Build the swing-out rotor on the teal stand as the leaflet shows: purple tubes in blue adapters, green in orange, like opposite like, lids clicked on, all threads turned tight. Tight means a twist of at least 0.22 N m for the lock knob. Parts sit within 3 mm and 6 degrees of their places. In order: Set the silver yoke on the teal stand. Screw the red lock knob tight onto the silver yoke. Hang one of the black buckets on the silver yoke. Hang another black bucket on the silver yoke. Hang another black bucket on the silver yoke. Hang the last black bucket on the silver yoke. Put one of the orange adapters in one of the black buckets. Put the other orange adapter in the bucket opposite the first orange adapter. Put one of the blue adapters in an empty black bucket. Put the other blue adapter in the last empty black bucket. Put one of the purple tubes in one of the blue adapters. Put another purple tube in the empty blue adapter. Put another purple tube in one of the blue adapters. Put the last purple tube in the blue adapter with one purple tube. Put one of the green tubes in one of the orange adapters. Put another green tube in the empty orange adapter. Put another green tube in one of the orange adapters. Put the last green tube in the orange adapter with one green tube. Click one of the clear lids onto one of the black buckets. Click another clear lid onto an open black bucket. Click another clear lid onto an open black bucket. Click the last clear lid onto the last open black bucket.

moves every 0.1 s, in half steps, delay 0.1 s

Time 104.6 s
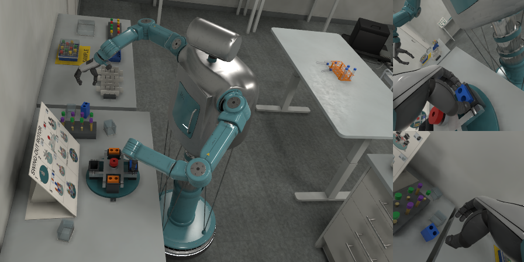C539 R411776652500600500401500488050t515514625i521579626m504579625e475724718 L482803549500600501512501401040t516480624i521424625m504424625e546748495

R495554491500520500500t501509499i500494499m500497499 Lt501500500i500501500m500501500
R492586484500532500500t500502500i500498500m500498500 Lt500501500i500499500m500499500
R492602481500538500500t501507499i500495500m500497500 Lt500501500i500498500m500498500
R493592482500532500500t501517496i500489498m500493499 Lt500501500i500498500m500497500
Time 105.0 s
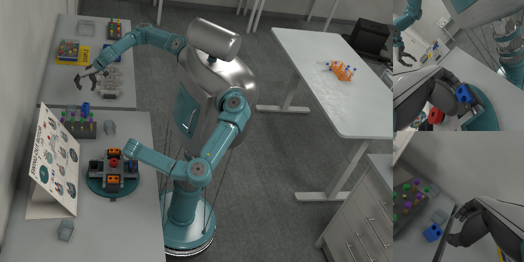C539 R410786651500600500400500502042t515519624i521576625m504577625e472731714 L483803549500600501512501401044t516482624i521424625m504424625e546748495

R497568488502520501500t500503500i500498500m500499500e490542467 L501496498t500502500i500497500m500497500
R499540494502510501500t499495501i500503501 L503478500t500507500i500495500m500495500
R500518500i500506501 L508458496t499505500m500498500
R500506500i500503500 L534450486i500498500e528472471
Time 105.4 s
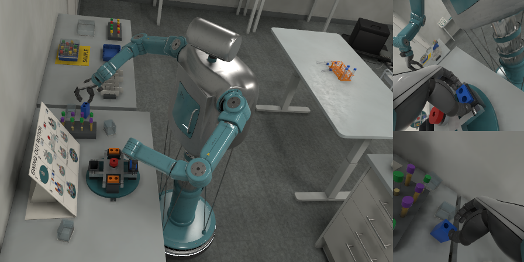C539 R409801648500600500402500519037t515522624i521574626m504575625e470742706 L483800549500600501512501401052t516486624i522419625m504419625e547747494

Rt500498500 L562452472i500501500e556468457
L586458460t500499500
L598462455
L604466451
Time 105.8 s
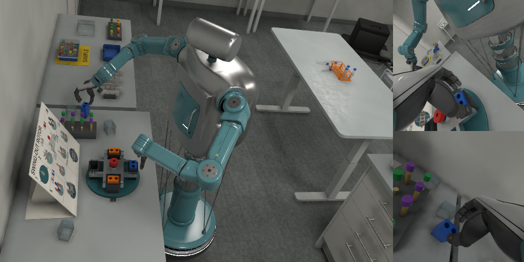C539 R409802648500600500402500519042t515519624i521575625m504575625e470742706 L497790542499600501512501401054t515488624i521419625m504419625e562740485

L606466451
L606466451498500499500
L606466451
L602466453
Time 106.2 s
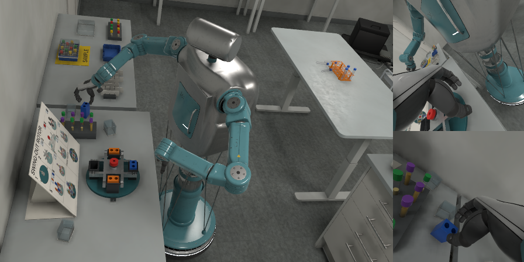C539 R409802648500600500402500518042t515519624i521575625m504575625e470742706 L516784533499600500513500401053t515487624i521419625m504419625e581733480

L598468455
L579474463
L555482474
L528490486
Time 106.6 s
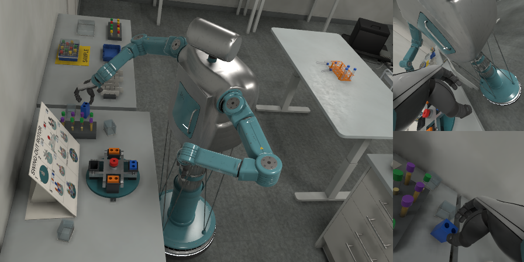C539 R409802648500600500402500518042t515519624i521575625m504575625e470742706 L536777524499600500513500401053t515487624i521419625m504419625e603719482

hold
hold
hold
R501510498
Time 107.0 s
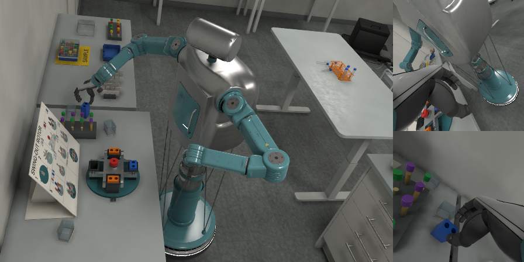C539 R409802648500600500402500519042t515519624i521575625m504575625e470742706 L539776523500600500512500401053t515487624i521419625m504419625e607716483

R501522498t500503500i500498500m500498500
R501530498499502502500t500509500i500492500m500492500
R500526500t500511500i500489500m500488500
R500516500t501505499i500497500m500499500
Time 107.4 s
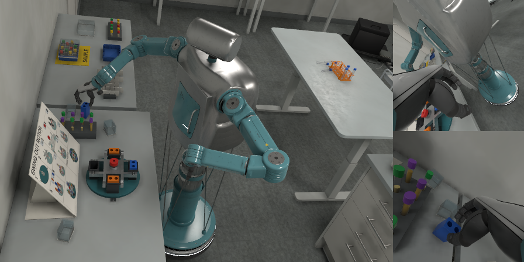C539 R409806648500600500402500519037t515521624i521573625m504573625e470744706 L539776523500600500512500401053t515487624i521419625m504419625e607716483

Rt502517495i499490497m500496498
Rt504532488i499482493m501492496
Rt505538483i499475490m501486495 L500500500
hold
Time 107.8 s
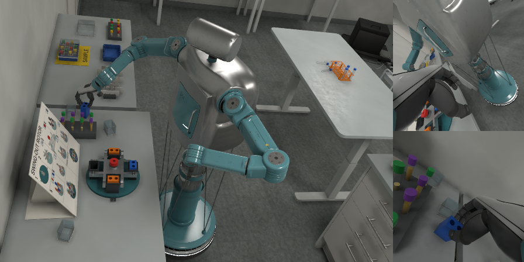C539 R409807648499600500402500519025t515528623i521568625m504568624e471744705 L539776523500600500512500401053t515487624i521419625m504419625e607716483

Rt504537483i499474490m500486495
hold
hold
Rt504535484i500476491m501487495
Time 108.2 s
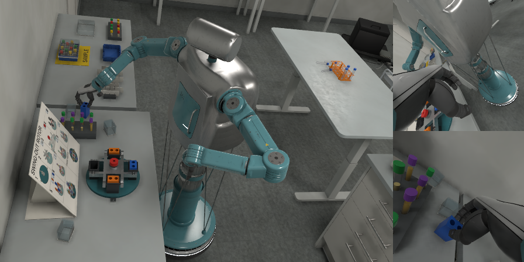C539 R409807648499600500402500519024t515529624i520567625m504568624e471744705 L539776523500600500512500401053t515487624i521419625m504419625e607716483

R500488500t504533486i500477492m501488496
R500464500t503532486i500478492m501489496
R497430500t503531487i499479493
R499400502t503530488
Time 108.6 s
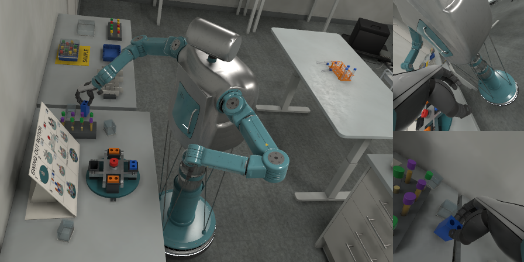C539 R409800648499600500402500519024t515529624i522567625m505568625e470742707 L539776523500600500512500401053t515487624i521419625m504419625e607716483

R503386492
R506386479500498500500i498480493m500489496
R514406453501494498500t503529489
R523432422501492498500e462508445
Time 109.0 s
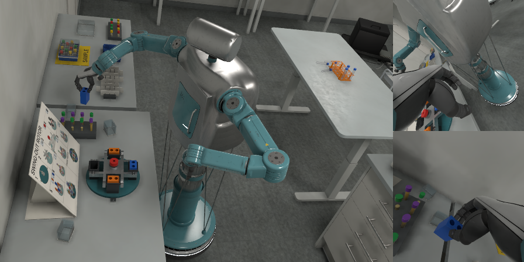C539 R411778643499600500402499518025t515528624i521567625m504568625e467737705 L539776523500600500512500401053t515487624i521419625m504419625e607716483

R531460398500492500500t503528489e456522423
R534484384500490500500e459532410
R536502381500490500500e466536403
R536510381500490500500e473532398
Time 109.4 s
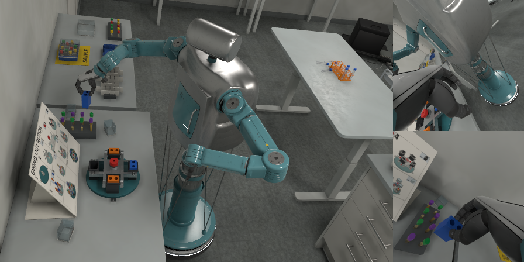C539 R416773623500600500401500512025t515528624i521567625m504568625e460741693 L539776523500600500512500401053t515487624i521419625m504419625e607716483

R536514381500490500500e480526396
R536514381500488500500
R538512383500488500500
R537514384500490500500
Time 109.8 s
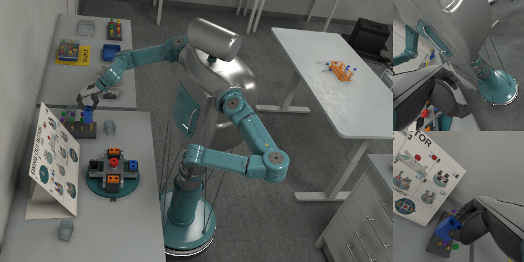C539 R424776598500600500400500504025t515528624i521567625m504568625e455746671 L539776523500600500512500401053t515487624i521419625m504419625e607716483

R535514383499490502500
R536514381499490502500e510500399
R538512383499488502500
R537512384499488502500
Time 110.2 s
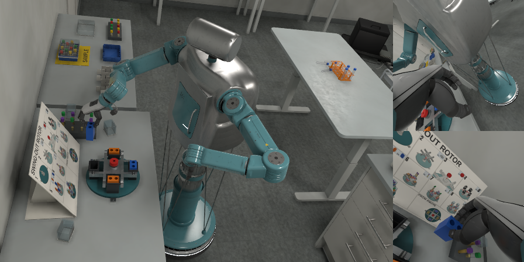C539 R431779574499600500400499497025t515528624i521567625m504568625e456748648 L539776523500600500512500401053t515487624i521419625m504419625e607716483

R535512386497490500500
R536512389498490499500
R529516406499492502500
R521522437499494502500
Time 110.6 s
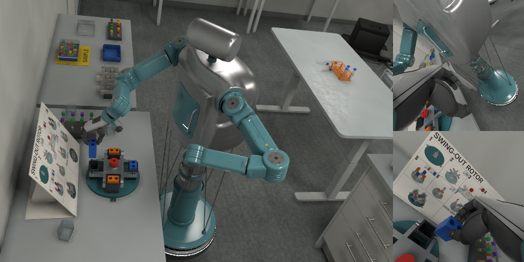C539 R439781550499600500401500489025t515528624i521567625m504568625e463747627 L539776523500600500512500401053t515487624i521419625m504419625e607716483

R509522469
R501516488e504498495
hold
hold
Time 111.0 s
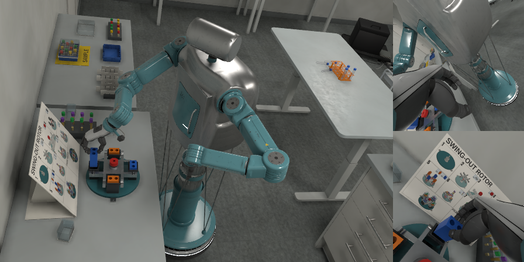C539 R441785543499600500401499488025t515528624i521567625m504568625e467746620 L539776523500600500512500401053t515487624i521419625m504419625e607716483

hold
R500504503
R500512503
R502524501
R500538500
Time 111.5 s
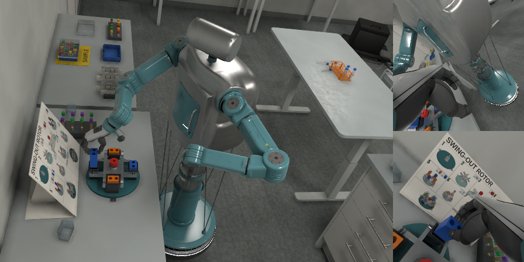C539 R441786544499600500401499487025t515528624i521567625m504568625e467746620 L539776523500600500512500401053t515487624i521419625m504419625e607716483

R500552500
R500560500e508514503
R500558500e502506501
R500546500e503504500
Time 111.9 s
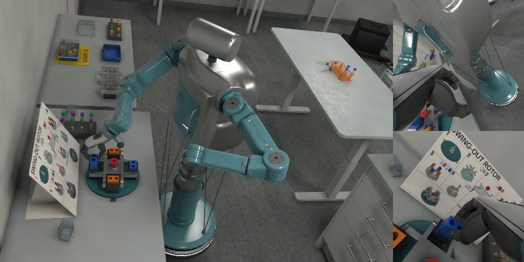C539 R441796544499600500401499488025t515528624i521567625m504568625e469750621 L539776523500600500512500401053t515487624i521419625m504419625e607716483

R500526500
hold
hold
R500500500
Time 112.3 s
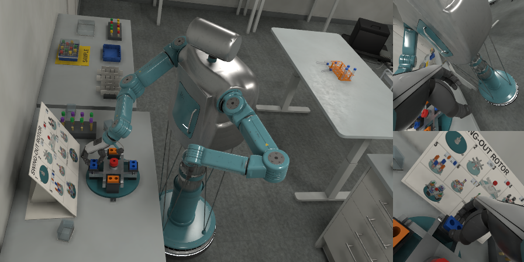C539 R441803544499600500401499488025t515528624i521567625m504568625e469750621 L539776523500600500512500401053t515487624i521419625m504419625e607716483

hold
Rt502515496i500490498m500495499
R500502500t499500500i500499500m500499500
Rt500499500i500501500m500501500e494492501
Rt500499500i500502500m500502500
Rt500499500i500502500m500502500
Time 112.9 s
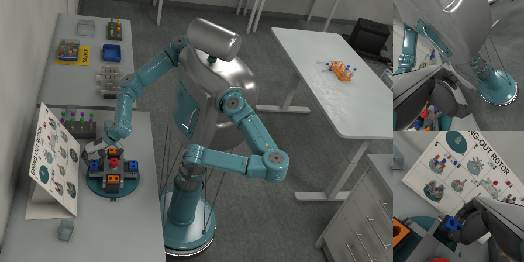C539 R441803544499600500401499488028t515526624i521569625m504570625e469750621 L539776523500600500512500401053t515487624i521419625m504419625e607716483

Rt500498500i500502500m500503500
R502486501t500496500i500503500m500504500
R499464504500498500500m500502500e482480507
R493454525500490500500t501500500i499500500m500499500
